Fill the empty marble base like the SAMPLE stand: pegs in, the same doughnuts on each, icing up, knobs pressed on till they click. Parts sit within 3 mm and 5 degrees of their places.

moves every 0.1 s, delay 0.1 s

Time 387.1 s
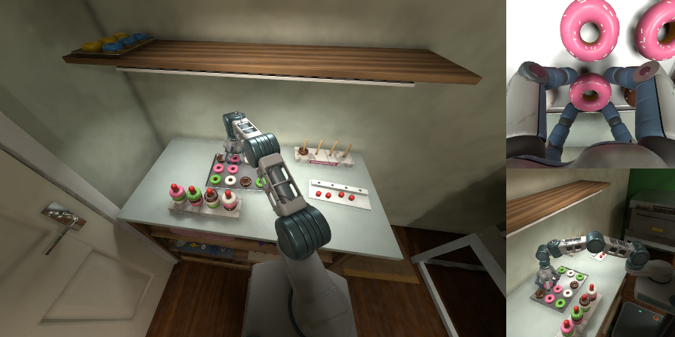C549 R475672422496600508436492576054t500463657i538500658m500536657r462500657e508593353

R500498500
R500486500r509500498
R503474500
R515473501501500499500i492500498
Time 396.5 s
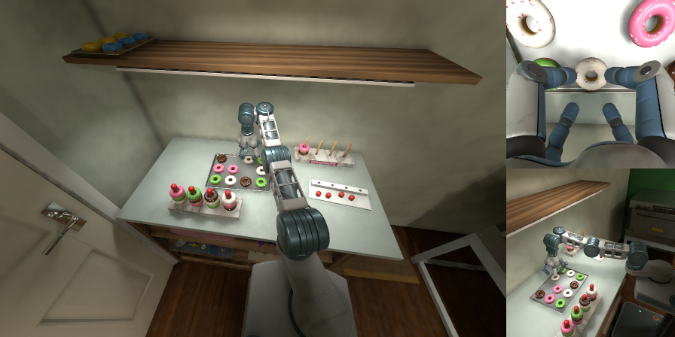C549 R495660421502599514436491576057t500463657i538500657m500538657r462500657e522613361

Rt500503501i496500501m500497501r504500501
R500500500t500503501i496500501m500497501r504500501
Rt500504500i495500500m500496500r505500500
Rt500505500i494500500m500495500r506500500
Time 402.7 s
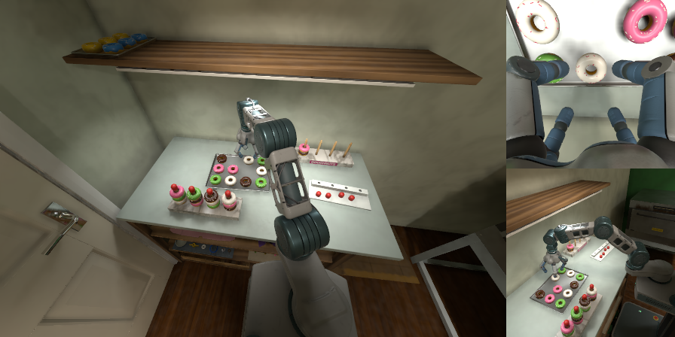C549 R495655421501599514435490576083t500449657i551500657m500551657r449500657e515574345

R500532500t500505500r505500500
R500532500t500505500i495500500m500495500r505500500
R500527500t500505500i495500500m500495500r505500500
R500519500t500505500i495500500r505500500
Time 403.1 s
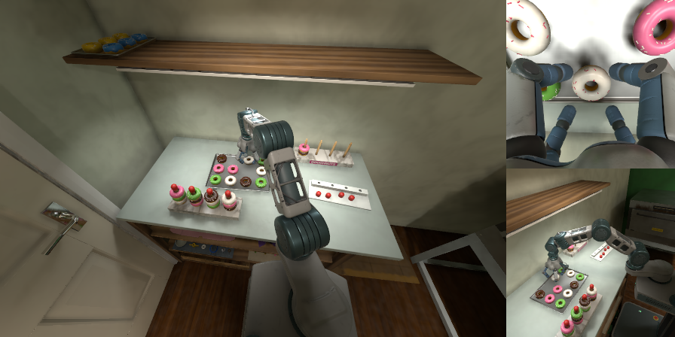C549 R495668420502599513435491576070t500456657i545500657m500545657r455500657e515578347

R500510500t500504500i495500500m500496500r505500500
Rt500504500i496500500m500496500r505500500
Rt500504500i496500500m500496500r505500500
Rt500504500i496500500m500496500r505500500
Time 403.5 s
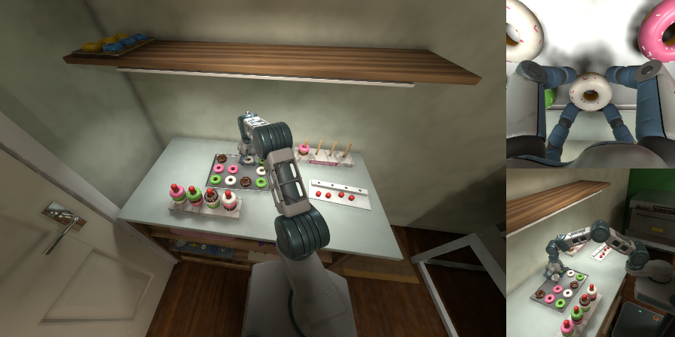C549 R494672421501599514435491576059t500462657i540500657m500540657r461500657e514580348

Rt500504500i496500500m500496500r505500500
Rt500499500i501500500m500496500r499500500
Rt500502499i497500499m500498499r503500499
Rt500505498i492500498m500494498r509500497
R500498500t500507498i490500497m500492497r511500496
R500487500r510500497
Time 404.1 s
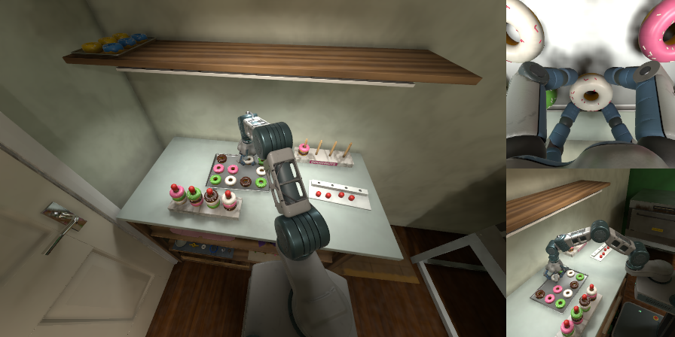C549 R495672420501599514435491576054t500464657i538500657m500537657r464500657e514580348

R501474500
R504463500
R510458501
R523461503500501500500
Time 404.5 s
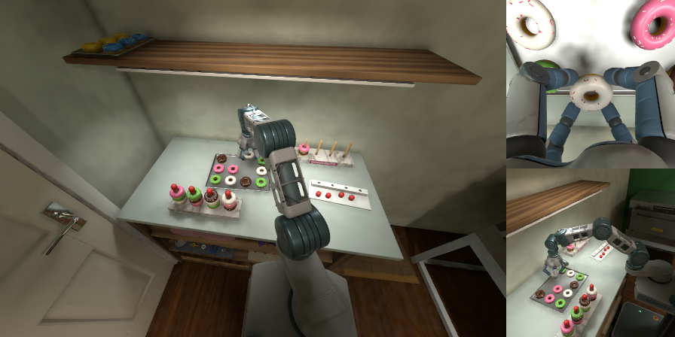C549 R496660421501599514435490576052t500465657i537500657m500536656r465500657e516576346

R536468505
R544475507500501501500
R546480508
R548484510500501500500
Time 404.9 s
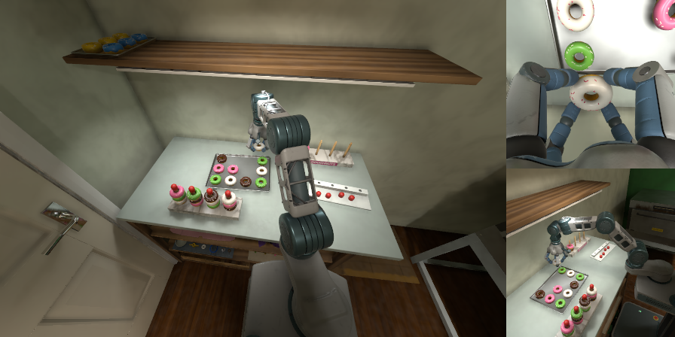C549 R511647423501599514436490576051t500465657i536500657m500536656r465500657e524571344

R549485512
R548485512500501500500
R547483512
R547483512501501501500
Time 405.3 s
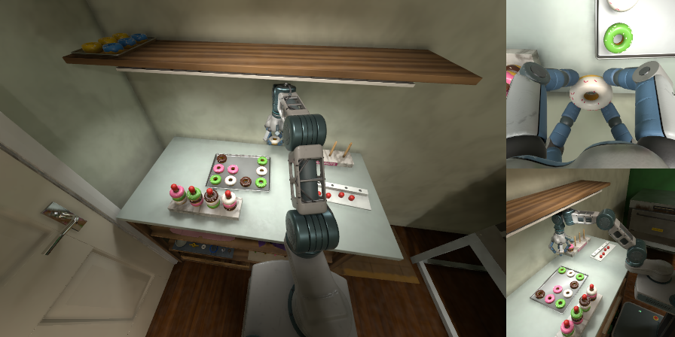C549 R532640428501599514437489577051t500465657i536500657m500535656r466500657e535571346

R547484511
R549486508500501500500
R550491505500501499500
R550498501501502499500
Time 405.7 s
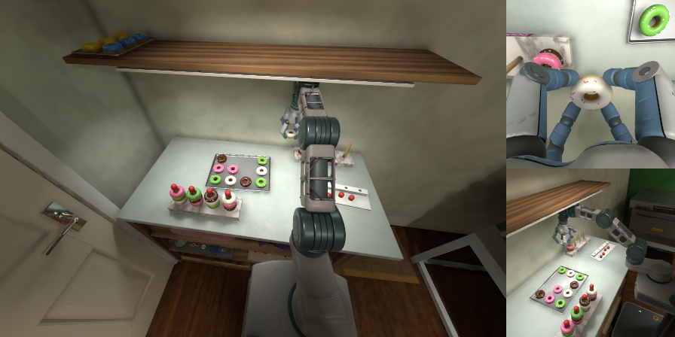C549 R552634432501599515438489578050t500466657i536500656m500535656r466500657e547575350

R548504498
R538507497
R526508497500500499500
R512505498
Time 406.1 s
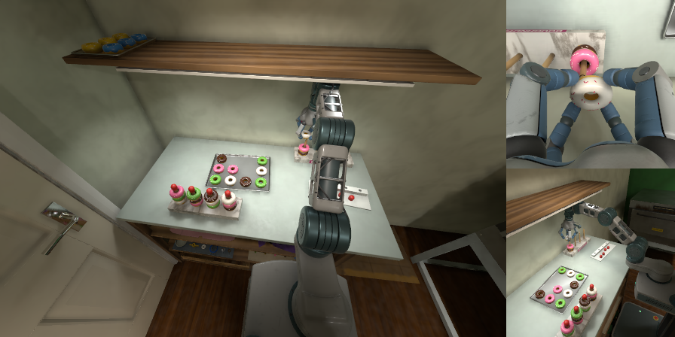C549 R570636431502599516439489579050t500466657i536500656m500535656r466500657e557576350

hold
hold
hold
R500509500
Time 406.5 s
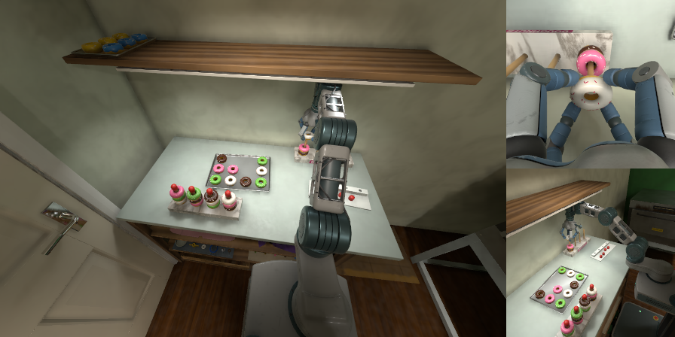C549 R572636431502599516439489579050t500466657i536500656m500535656r466500657e558576350

R501519500
R501526501499501500500
R500528501498501500500
R500526500
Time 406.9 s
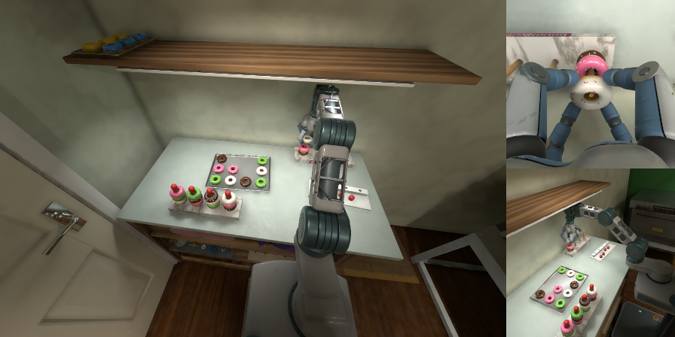C549 R573643431502599515440490579050t500466657i536500656m500535656r466500657e558577351

R500519500
R500509500
Ri493499498m500495499r507499498
Ri493499498r507499498
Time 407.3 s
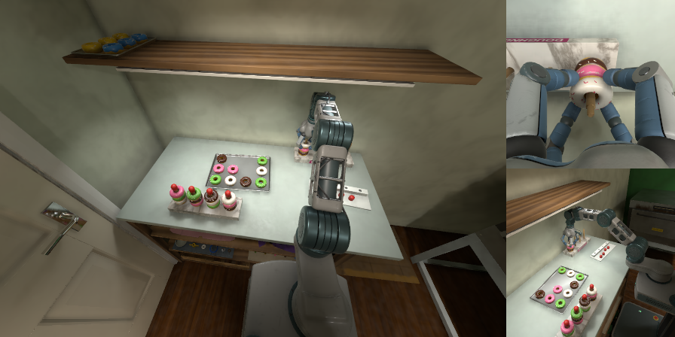C549 R573652431502599514440491579050t500466657i536500656m500535656r466500657e558579352

Ri493499498r507499498
Rt500503499i495499499m500496499r505499498
Rt500501500i498500500m500499500r502500500
R500501500t500499500i501500500m500501500r499500500
Rt500497500i503500500m500503500r497500500
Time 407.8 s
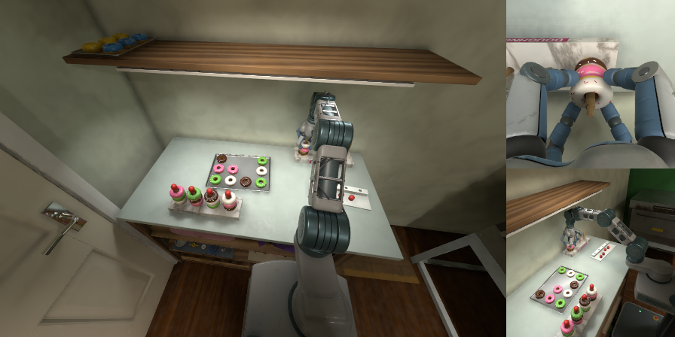C549 R573652431503599514440491579051t500466657i536500657m500535657r465500657e558579352

R500498500t500495500i505500500m500505500r495500500
R500486499t500485500i515500500m500515500r484500500
R500474499501499500500i512500500
R496472500502499500500t500491500m500509500r490500500
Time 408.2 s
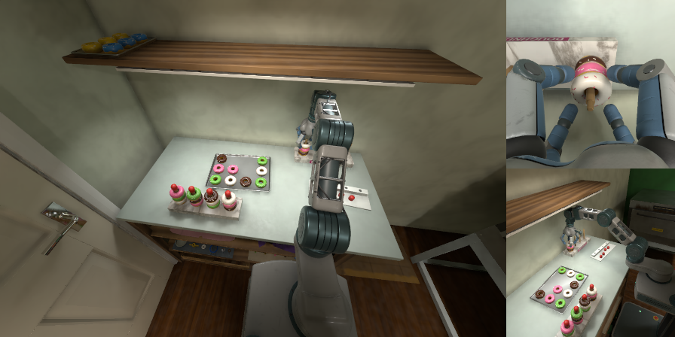C549 R573648431503599514440490579071t500455657i546500657m500545657r455500657e558578351

R490476500i503500500
R476479501m500501501
R462483501t500499501m500501501
R452490499499500501500
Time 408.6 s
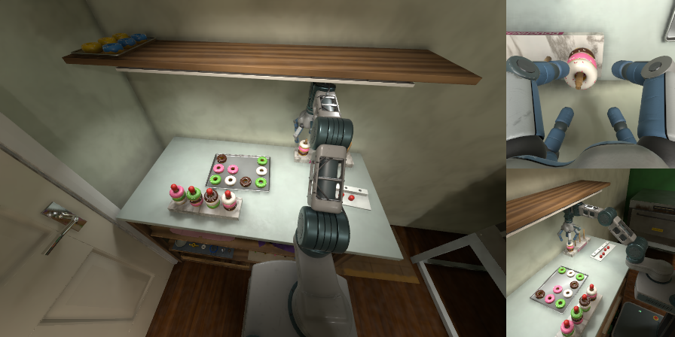C549 R568639431502599515439489579082t500450657i550500657m500551657r449500657e555575350

R448498495499499501500
R450506490
R450511485e467487487
R451513482499499499500e468488486
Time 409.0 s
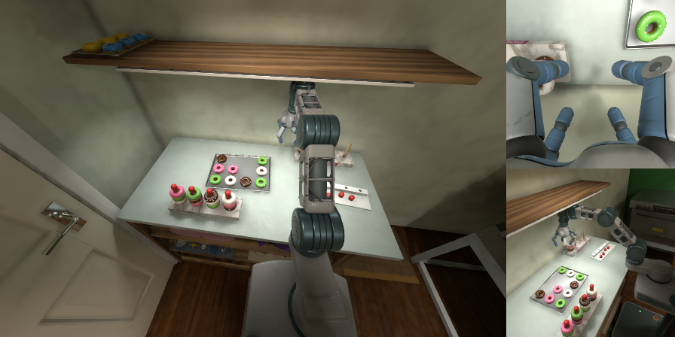C549 R544638428501599515439489578084t500449658i551500657m500551658r449500657e544572347

R451513481
R453513480
R453513478
R452511478499499499500
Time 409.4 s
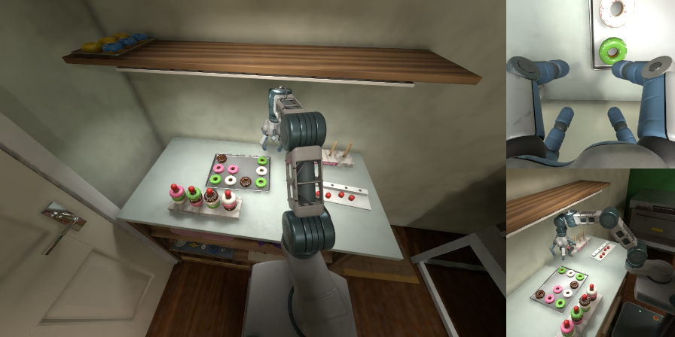C549 R523644420502599514438490578084t500449658i551500657m500551658r449500657e532567341

R452510478
R453510478
R453509478
R452508478
